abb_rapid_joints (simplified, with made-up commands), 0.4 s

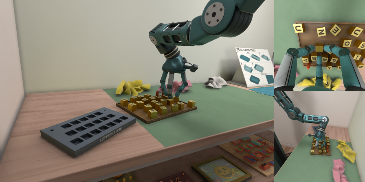R joints 18 27 62 -38 -103 -73, 463 -193 56, 0 0 -100, 63 78 0, 32, tips 0 -24 152, 21 12 153, -21 12 153. Torso joints 777. Camera 109 419 248, 64 -72 -26, -73 -68 6
MoveAbsJ [17.8,27.4,62.1,-38.2,-103.0,-73.4], v10, fine, tool0;
g_MoveTo 32.1;
Set_thumb [0.0,-24.4,152.3];
Set_index [20.6,11.9,152.7];
Set_middle [-21.5,12.4,152.5];
Set_torso [776.7];

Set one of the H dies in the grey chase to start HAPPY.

MoveAbsJ [17.8,26.5,62.6,-38.0,-101.9,-73.5], v10, fine, tool0;
g_MoveTo 36.5;
Set_thumb [0.0,-26.4,152.3];
Set_index [23.6,12.9,152.7];
Set_middle [-23.5,13.4,152.5];
